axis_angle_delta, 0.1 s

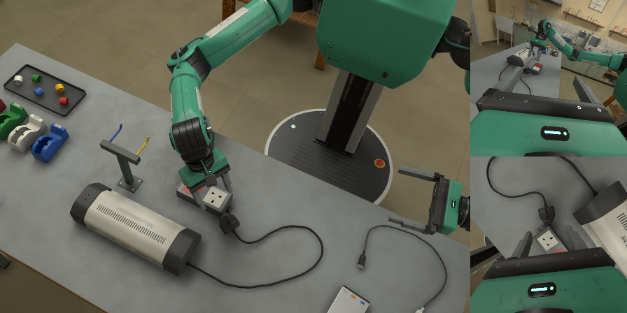R 713 -180 124, 8 34 -94, 88 -47 -10, 70. L 575 211 260, 14 -99 -7, -98 -15 13, 110. Camera 1177 79 1141, -49 -22 -84, -46 89 4

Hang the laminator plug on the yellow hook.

right position: 0.9 1.4 -1.8; rotation: -0.68 0.32 0.66 0.8
left position: 0.0 0.0 0.0; rotation: 0.47 -0.88 -0.04 0.1
